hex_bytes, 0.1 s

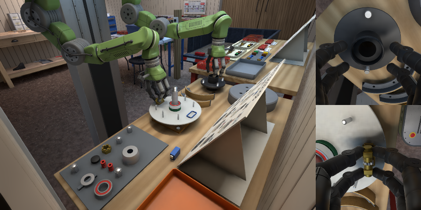R -10 375 670, 15 99 -5, -75 14 64, 9, tips 19 -12 146, 18 12 146, -18 12 146, -18 -12 146. L 295 355 890, 0 100 0, 16 0 -99, 60, tips 18 38 147, 18 -38 147, -18 -38 147, -18 38 147. Base. Camera 450, -3 53 85, 100 5 0

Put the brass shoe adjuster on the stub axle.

8098008047B88227FFFFF800800800800800800800800800800800800800800800800800800851800800800800800800800800800800800800800800800
